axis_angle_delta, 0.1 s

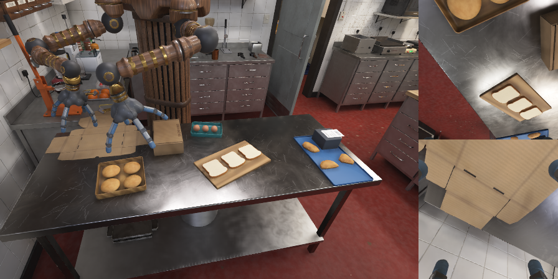R 618 -192 1057, 10 -21 -97, 96 27 4, 195, tips 0 -110 179, 109 0 179, 0 109 179, -109 0 179. L 734 291 1145, -10 24 -97, -57 -81 -14, 195, tips 0 137 159, 138 0 162, 0 -138 162, -138 0 162. Base. Camera 1419 795 1723, -78 -22 -59, -29 95 4

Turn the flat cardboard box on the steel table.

right position: -1.0 0.7 -0.5; rotation: -0.07 -0.15 -0.99 9.2
left position: 0.8 -1.7 -1.8; rotation: -0.58 -0.17 -0.80 4.2; thumb: 0.0 0.0 0.0; index: 0.0 0.0 0.0; middle: 0.0 0.0 0.0; ring: 0.0 0.0 0.0
base: 0.0 0.0 0.0
